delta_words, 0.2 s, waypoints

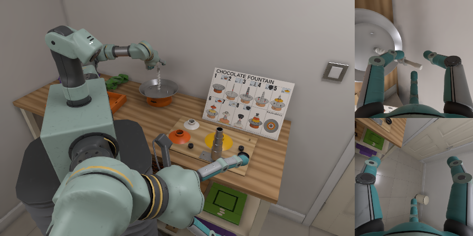R 72 373 270, 69 57 44, 70 -36 -62, 142, tips 0 -82 147, 71 41 147, -71 41 147. L -122 554 1306, 18 59 79, -29 -73 62, 54, tips 0 32 147, 28 -16 147, -35 -20 146. Camera 820, 0 59 81, 100 0 0

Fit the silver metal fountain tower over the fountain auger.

R right 0 tipaway 0 L up 1 near 2 close 2t500501500i501500500m505502500
